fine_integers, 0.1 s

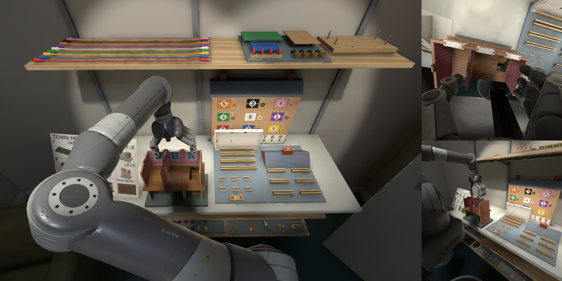R 586 106 295, 1 -11 -99, -14 -99 11, 117, tips 0 -74 176, 30 67 178, 0 66 178, -30 65 178. Base. Camera 18 133 889, 68 -21 -70, -30 -96 0
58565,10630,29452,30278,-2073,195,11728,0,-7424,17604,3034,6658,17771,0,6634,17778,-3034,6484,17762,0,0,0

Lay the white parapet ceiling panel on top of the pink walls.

58388,8460,29552,30263,-1290,349,9795,0,-6571,17560,3034,5333,17778,0,5311,17784,-3034,5179,17771,-7,1,-3
